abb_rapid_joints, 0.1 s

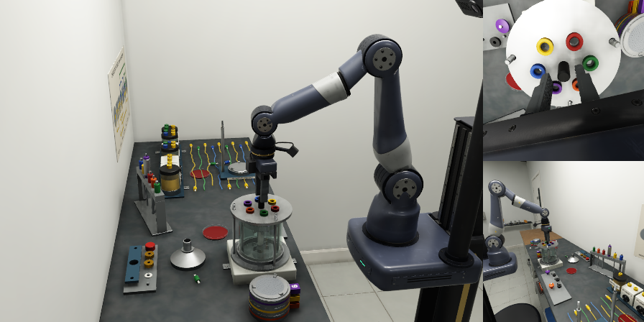R joints 7 20 96 0 63 -15, 445 -49 1092, 1 0 -100, -13 99 0, 35. Torso joints 582. Base. Camera 674 1135 1713, -13 -91 -39, -99 14 0
MoveAbsJ [7.5,20.1,95.9,0.4,63.5,-15.4], vmax, fine, tool0;
g_MoveTo 34.6;
Set_torso [582.1];
Set_base [0.0,0.0,0.0];

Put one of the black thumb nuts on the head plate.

MoveAbsJ [10.1,17.4,92.5,0.3,69.5,-15.1], vmax, fine, tool0;
g_MoveTo 39.6;
Set_base [0.0,0.1,0.0];
